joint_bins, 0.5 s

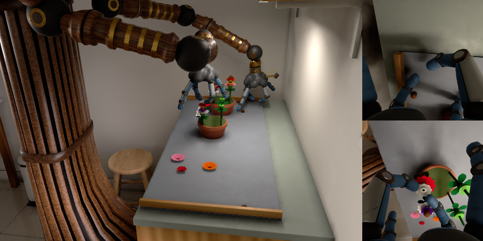R joints 4 75 -95 99 -106 88 -31, 519 183 994, 0 0 -100, 61 -80 0, 28, tips 0 -24 163, 122 0 174, 0 24 163, -121 0 174. L joints 51 81 -115 66 -97 59 -24, 788 533 871, 11 11 -99, 72 -70 0, 28, tips 0 25 163, 146 0 157, 0 -23 163, -143 0 160. Torso joints 447. Base. Camera 631 -1174 1511, -15 90 -41, 99 15 -3

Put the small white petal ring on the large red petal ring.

128 124 128 127 124 129 127 16 128 128 128 128 128 128 128 128 128 128 128 128 117 125 131 111 132 129 121 34 128 128 128 129 128 128 128 128 128 128 128 129 128 128 128 128
